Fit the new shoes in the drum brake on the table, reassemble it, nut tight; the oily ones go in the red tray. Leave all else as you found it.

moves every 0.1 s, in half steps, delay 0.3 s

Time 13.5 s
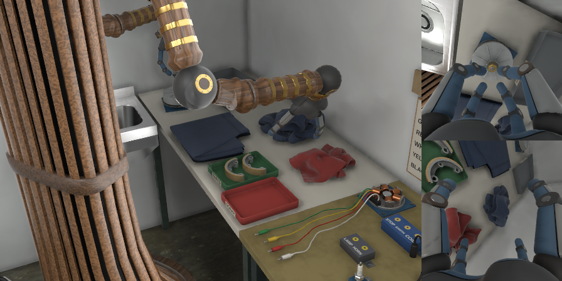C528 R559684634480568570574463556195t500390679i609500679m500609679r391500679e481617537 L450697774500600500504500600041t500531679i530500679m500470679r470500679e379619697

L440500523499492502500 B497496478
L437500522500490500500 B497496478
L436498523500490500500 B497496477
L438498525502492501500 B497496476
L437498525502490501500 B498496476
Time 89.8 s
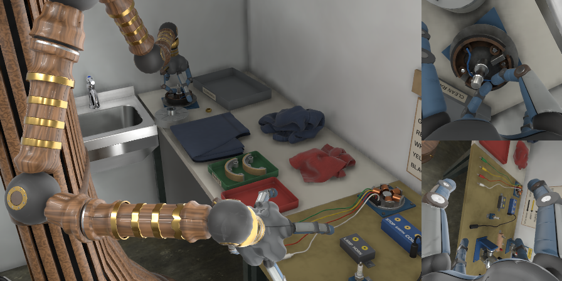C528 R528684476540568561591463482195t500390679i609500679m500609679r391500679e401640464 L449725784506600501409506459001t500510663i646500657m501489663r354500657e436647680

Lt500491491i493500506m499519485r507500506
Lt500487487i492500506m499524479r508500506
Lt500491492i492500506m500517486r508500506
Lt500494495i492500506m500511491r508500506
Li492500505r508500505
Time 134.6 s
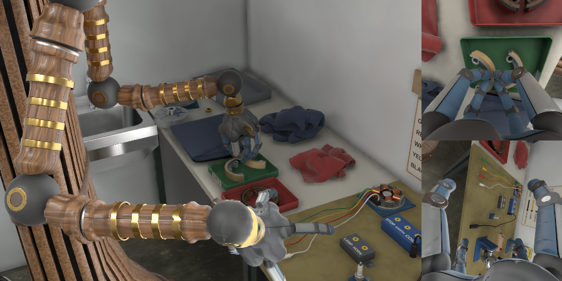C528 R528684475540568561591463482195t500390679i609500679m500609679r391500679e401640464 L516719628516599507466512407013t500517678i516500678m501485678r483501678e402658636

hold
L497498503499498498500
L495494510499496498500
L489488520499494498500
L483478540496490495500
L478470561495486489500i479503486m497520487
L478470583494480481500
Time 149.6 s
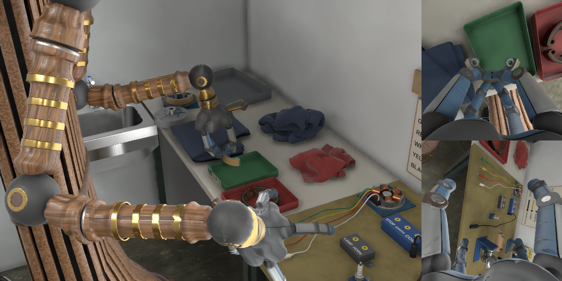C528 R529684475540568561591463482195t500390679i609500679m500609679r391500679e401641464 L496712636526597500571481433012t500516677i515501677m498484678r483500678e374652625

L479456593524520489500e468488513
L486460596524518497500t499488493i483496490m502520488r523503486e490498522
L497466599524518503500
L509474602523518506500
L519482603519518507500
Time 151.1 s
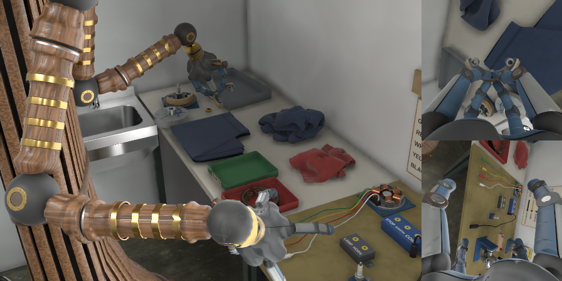C528 R528684475540568561591463482195t500390679i609500679m500609679r391500679e401640464 L491694716533589530519525405012t500516677i515501677m499484678r483500678e385656638

L453500595506522519500t499488493
L451500591498520521500t499488493i483494490
L452502587488520522500t499488493
L454502580483520521500t498488493
L453502576482520518500t498488493
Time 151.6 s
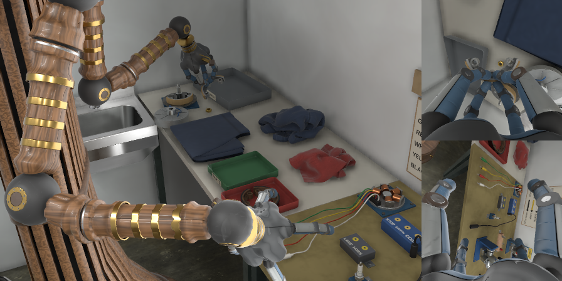C528 R528684475540568561591463482195t500390679i609500679m500609679r391500679e402640464 L479694745525592531491534406012t500516677i515501677m499484678r483500678e400658644

L453502574482520516500t498488493
L449500575480522516500t498488493
L445502576479522514500t498488493e601456596
L444504579477522513500t498488493r524506485
L444508579476522511500t498488493m505520488
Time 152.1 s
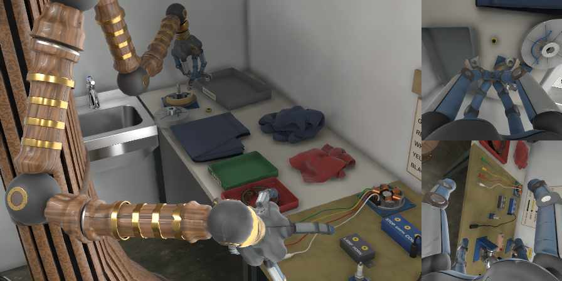C528 R529684476540568561591463482195t500390679i609500679m500609679r391500679e401640464 L467696764515598512470517406012t500516677i515501677m499484678r483500678e433654661

L448522571478520509500t498488493
L455542559478518509500t498488493
L463554546481514507500t498488493
L475562530489508505500t498488493i484494491r524506484
L485564515497504503500t498488493
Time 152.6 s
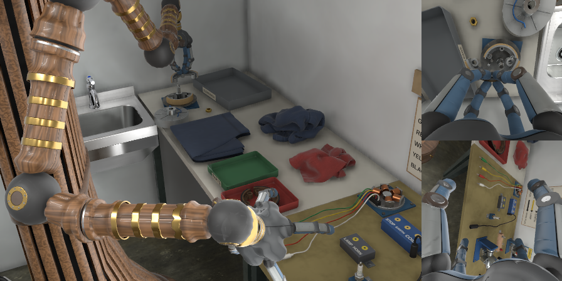C528 R528684476540568561591463482195t500390679i609500679m500609679r391500679e401640464 L452702784506599484448489415012t500516677i515501677m499484678r483500678e445638692

L492548502t498488493
L496526499t498488493
L498510499t498488493
Lt498488493
Lt498488493r524507484
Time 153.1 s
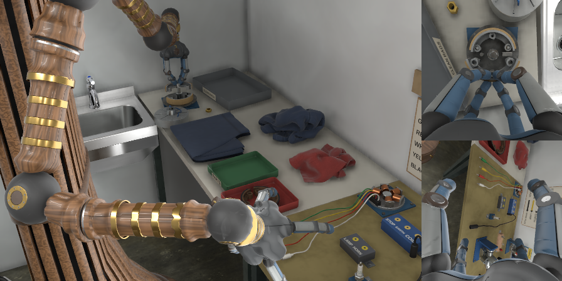C528 R528684476540568561591463482195t500390679i609500679m500609679r391500679e401640464 L448716789503598478445483418012t500516677i516501677m499484678r483500678e442634701

Lt498488493
Lt498488493i484493491
Lt498488493m506520488
Lt498488493
Lt498488493
Lt498488493
Lt498488493
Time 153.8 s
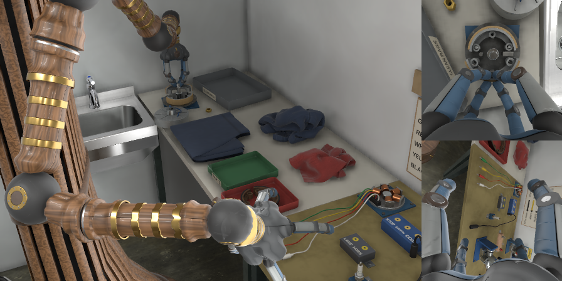C528 R528684476540568561591463482195t500390679i609500679m500609679r391500679e401640464 L448717789503598479445484418012t500516677i515501677m499484678r483500678e442634701

L497496497t498488493
Lt498488493
Lt498488493
Lt498488493r524507483
Lt498488493
Lt497488493
L498500499501500498500t497488493
L495504497503498497500t497488493r524508483
L495506497t497488493
L496506499t497488493
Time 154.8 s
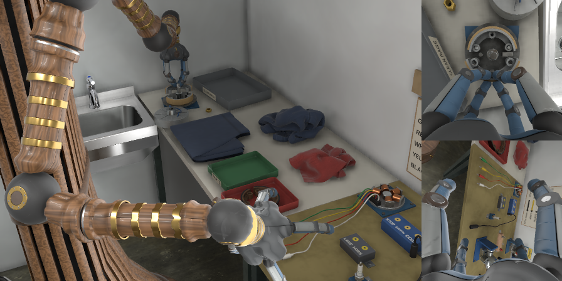C528 R528684476540568561591463482195t500390679i609500679m500609679r391500679e401640464 L448717789504598480445485418012t500516677i516501677m499484678r483500678e442634700

L498506501t497488493
L498508499t497488493
L498510499t497488493m507520488
L498508499t497488493i484492491r525508483
L499508498t497488493
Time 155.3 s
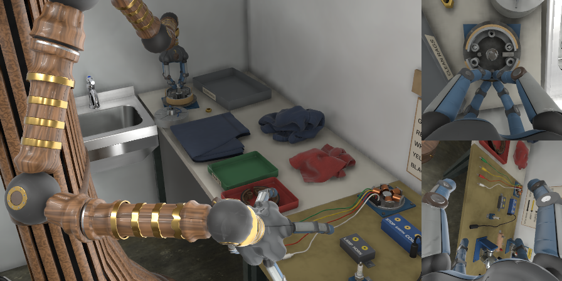C528 R528684476540568561591463482195t500390679i609500679m500609679r391500679e401640464 L447719789504598480445486417012t500516677i516501677m499484678r483500678e441635700

L499508498502500499500t497488493
L498508499t497488493
L498506499t497488493
L499504498t497488493
Lt497488493
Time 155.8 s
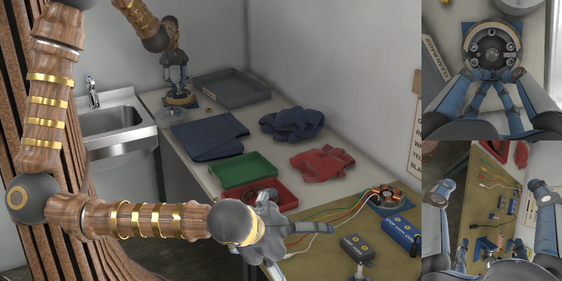C528 R528684476540568561591463482195t500390679i609500679m500609679r391500679e401640464 L447722789504598481446486417012t500516677i516501678m499484678r483500678e441635700

Lt497488493
Lt497488493
L498498501t497488493
Lt497488493
Lt497488493r525509483
Lt497488493
Lt497488493
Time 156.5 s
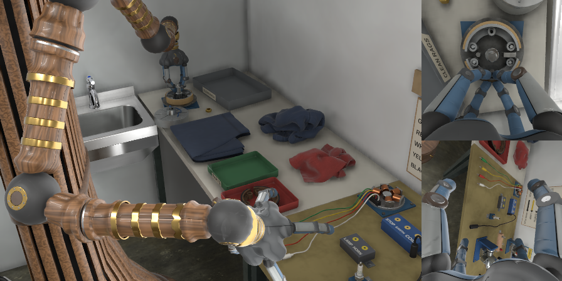C528 R528684476540568561591463482195t500390679i609500679m500609679r391500679e401640464 L448723789505598481445487417012t500516677i516501678m499484678r483500678e441635700

L499500498t498494497i492496496m504510495r513504493
Lt500499500i499500500m500501500r501500500
Lt500501500i501500500m500499500r499500500
L498502499t500502500i502499500m500498500r499500500
Lt500502499i503499499m501498499r498500499
Lt500503500i503499500m501497500r498501499
Lt500508501i509498501m501491501r493501500
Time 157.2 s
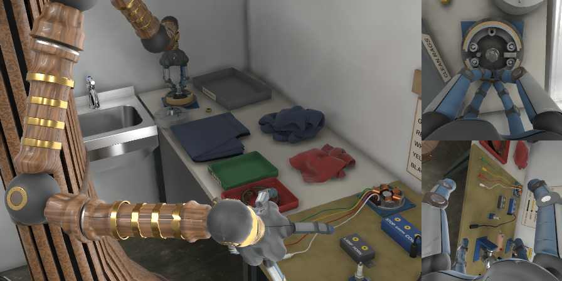C528 R528684476540568561591463482195t500390679i609500679m500609679r391500679e401640464 L448723789504598481446487417016t500518678i517502678m498482678r481499678e441635700

Lt500510502i510498502m501491501r492501501
Li510498501m501494500r495500501
Lt500506501i508498502m501498500
L499498498i506499501
Lt500499499i499500499m500502499r502500499
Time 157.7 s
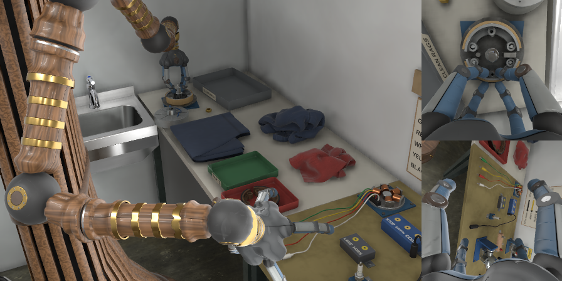C528 R528684476540568561591463482195t500390679i609500679m500609679r391500679e401640464 L447723789504598481446486417034t500528679i527500678m500474678r474500678e441635700

Lt500492497i491501496m500508496r508500496
L498496499t500487494i482501492m500515492r515500492
Lt500485493i478501489m500520489r520500489
Li484500492m500515492r515500492
L499494498t500495498i492499496m500509496r509501495
